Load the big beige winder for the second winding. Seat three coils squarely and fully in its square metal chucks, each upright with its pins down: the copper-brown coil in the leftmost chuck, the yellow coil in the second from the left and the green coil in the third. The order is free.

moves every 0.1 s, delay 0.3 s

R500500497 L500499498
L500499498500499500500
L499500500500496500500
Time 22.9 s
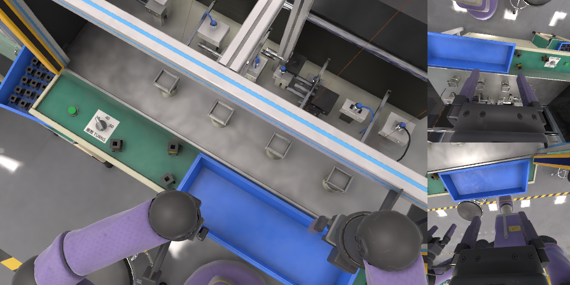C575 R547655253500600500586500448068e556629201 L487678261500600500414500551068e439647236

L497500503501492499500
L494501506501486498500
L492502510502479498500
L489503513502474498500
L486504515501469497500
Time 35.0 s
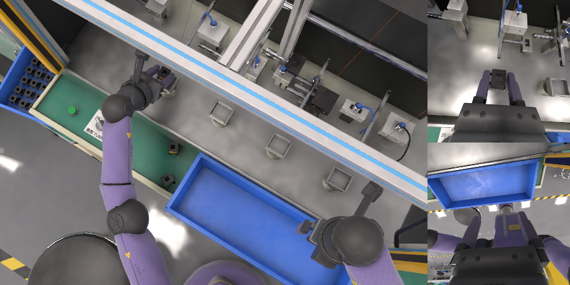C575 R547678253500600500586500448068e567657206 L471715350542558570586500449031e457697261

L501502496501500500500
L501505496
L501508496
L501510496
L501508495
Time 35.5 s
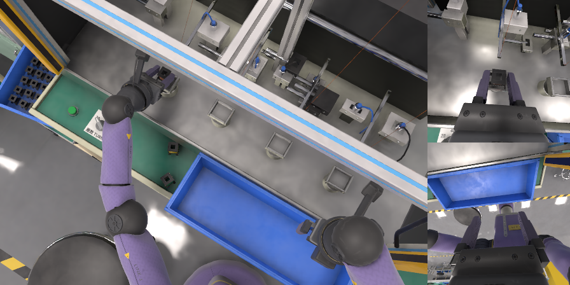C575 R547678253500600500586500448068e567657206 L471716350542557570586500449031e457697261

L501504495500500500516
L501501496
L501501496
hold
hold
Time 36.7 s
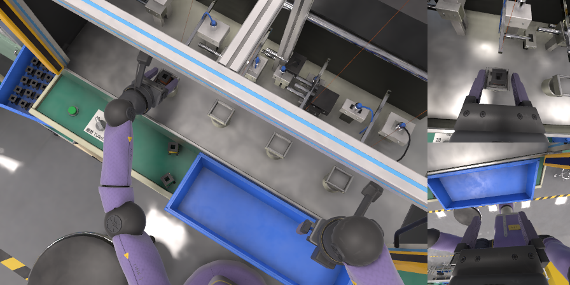C575 R547678253500600500586500448068e567657206 L471720350542557570586500449047e455700260

L497491460499507501500
L500500452498509501500
L501508449498510501500
L501513448498511501500e473494465
L501517448498511501500e478495466
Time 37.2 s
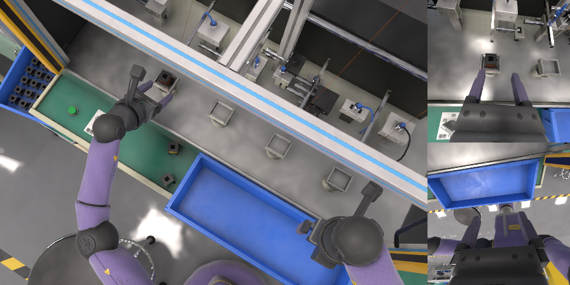C575 R547678252500600500586500448068e567657206 L469714336546558567582501443043e442699251

L501519449498511501500e483496467
L501521451498511501500e487498470
L501523452497511502500e490500471
L501524456497510501500
L501525461498508501500
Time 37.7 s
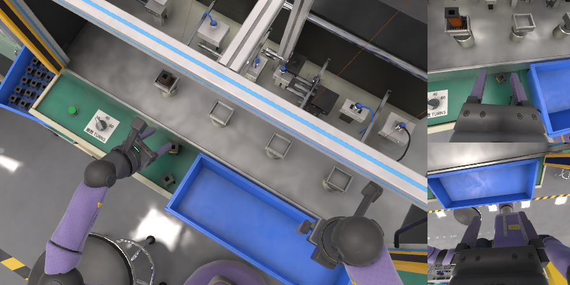C575 R547678252500600500586500448068e567658207 L469723309556561556570501429043e428695230

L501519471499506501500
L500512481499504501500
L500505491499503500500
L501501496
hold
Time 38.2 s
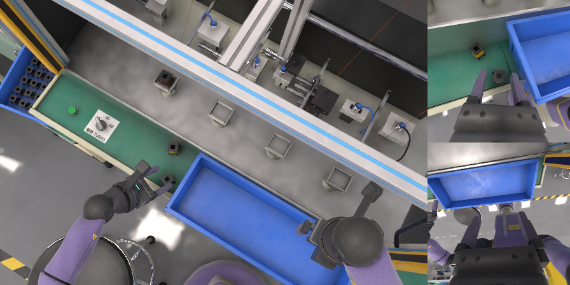C575 R547678252500600500586500448068e567658207 L470735290562564546560501420043e424695215

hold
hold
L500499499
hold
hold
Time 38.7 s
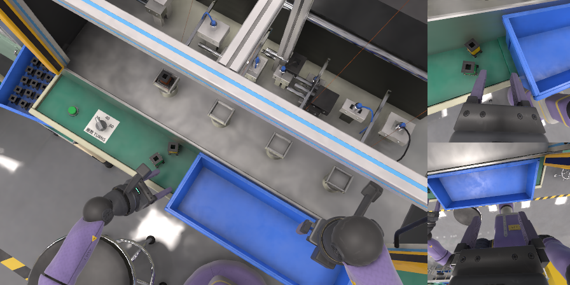C575 R547678252500600500586500448068e567658207 L470736288563564544558500419043e424696214

L497499505
L493499514500499500503
L488499524500498500500
L484499530501498501504
L486499526501498501500
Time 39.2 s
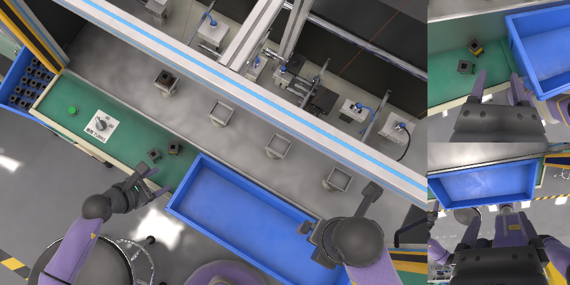C575 R547678252500600500586500448068e567658207 L469736291563564544558500419043e424696215

L491499517
L496498508
L499499501500499500500
hold
L500499498
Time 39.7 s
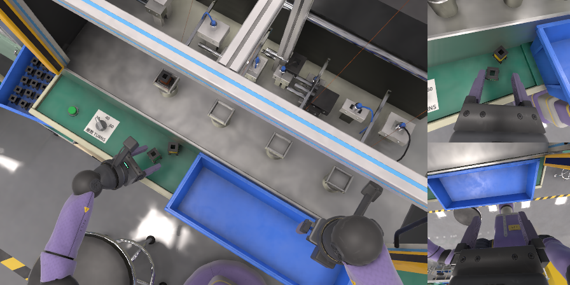C575 R547678253500600500586500448068e567658207 L462736304561564546560500420047e426698225

hold
hold
L500499499
L500499501
hold
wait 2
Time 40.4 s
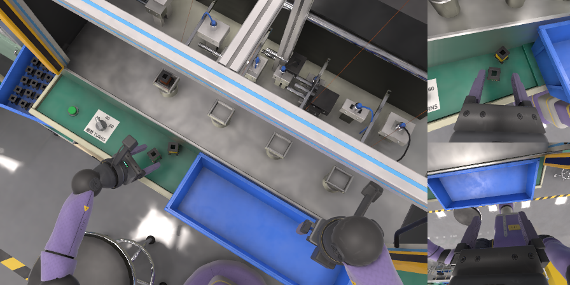C575 R547678252500600500586500448068e567658207 L462736304561564546561500421047e426698226

L501502502
L502507505
L503513505501501500500
L502516504
L501512501
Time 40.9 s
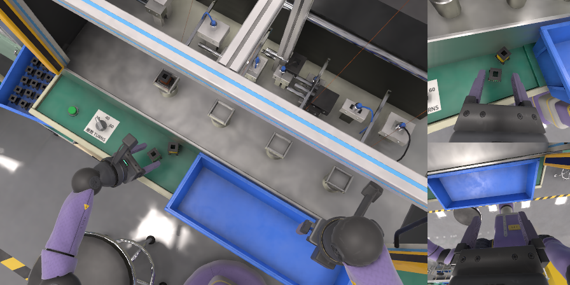C575 R547678252500600500586500448068e567658207 L462737305561564546561500421047e427698227

L501506499
L501502498
hold
L500499498
L500499498500500500460
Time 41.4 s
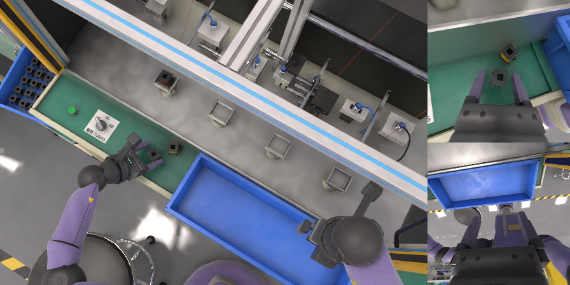C575 R547678253500600500586500448068e567658207 L462744308561564546560500420047e428699231

L500499498500500500460
L501499498500500500460
L501499498500500500461
hold
hold
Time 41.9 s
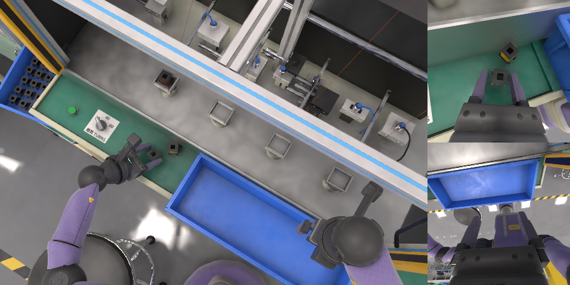C575 R547678252500600500586500448068e567658207 L462744308561564546560500420032e428700231

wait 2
L501493499
L502485499
L504472498500498500500
L508461498500497500500
L515459498500496500500
L524462499500495500500e502498506
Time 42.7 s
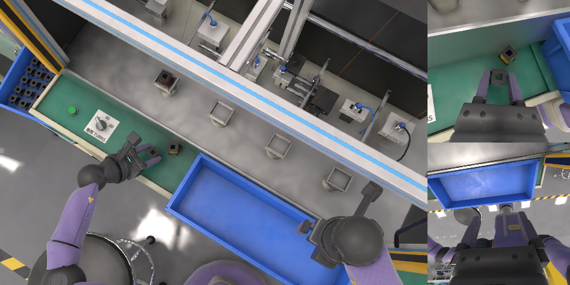C575 R547678253500600500586500448068e567658207 L462741308561564546560500420031e428699230

L536472500501494499500e504501510
L546482500501494499500
L551489499500493500500
L553491499500493500500
L553491499500493499500
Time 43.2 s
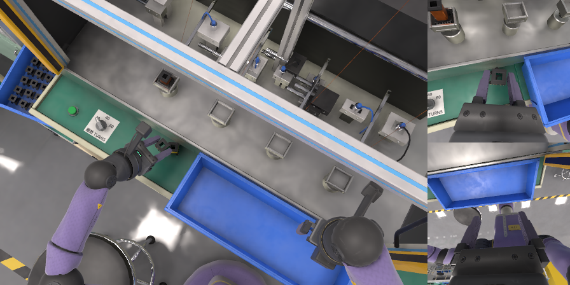C575 R547678252500600500586500448068e567658207 L473723308557565551567500426031e428697230

L553490499500493499500
L553490499501493499500
L553491499501492499500
L553492498500492500500
L551493498500493500500
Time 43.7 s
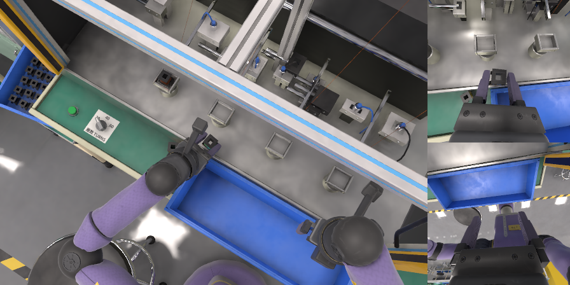C575 R547678253500600500586500448068e567658207 L502718309549565558576500435031e437698245

L547496499501494499500e544498523
L542500498500495500500
L530502498500497500500
L517503498
L507502498500499500500
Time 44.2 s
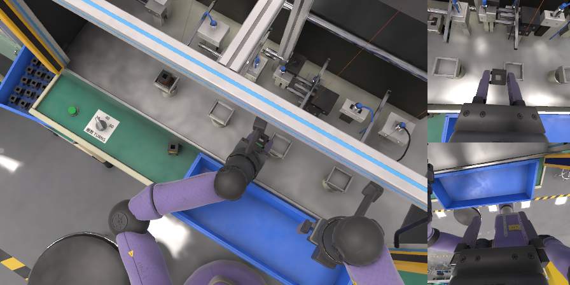C575 R547678253500600500586500448068e567658206 L530714310541564565584500446031e459699262

hold
hold
hold
L500503498
L501506498
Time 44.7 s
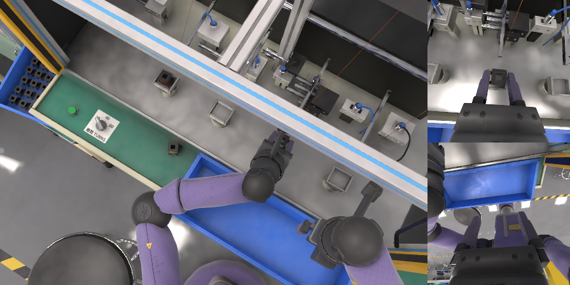C575 R547678252500600500586500448068e567657207 L540715310539564566586500449031e468699265

L501509498
L500511498
L500508498
L500504498500500500516
L500502498
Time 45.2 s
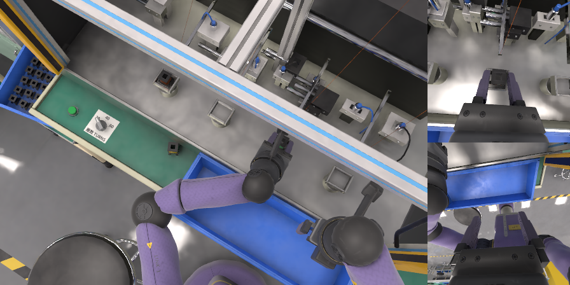C575 R547678253500600500586500448068e567658206 L540719310539564566586500449031e468700265

hold
hold
hold
hold
L499495496
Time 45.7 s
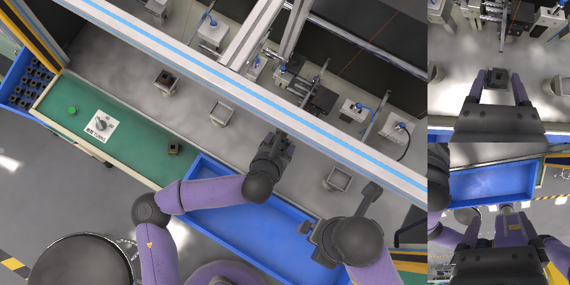C575 R547678253500600500586500448068e567658206 L540721310539564566586500449047e468701265

L495489493
L486485491499498500500
L476483491498496501495
L463488493497494501500
L453495496496491502495
L448502498495489502500
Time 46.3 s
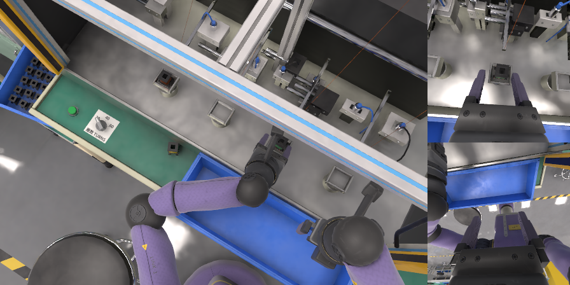C575 R547678252500600500586500448068e567657206 L535716307538565566587500451047e465700264

L447507498494489502500
L447511498494489502500
L447512498494489502500
L447514498494489503500
L448517498494489503500
